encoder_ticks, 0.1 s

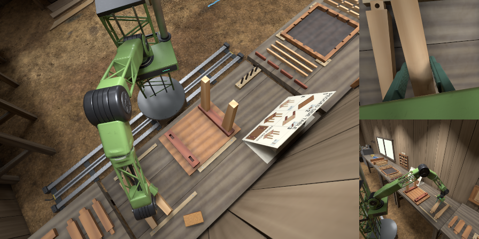R joints 7 55 85 -10 61 145, 885 -134 71, -37 -12 -92, -55 83 12, 46. Torso joints 643. Base. Camera 993 157 1157, -39 -2 -92, 25 96 -13
2123,2675,3021,1929,2740,3701,46,643,0,0,2048

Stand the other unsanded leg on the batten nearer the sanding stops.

2125,2645,3046,1991,2715,3589,36,643,0,0,2048
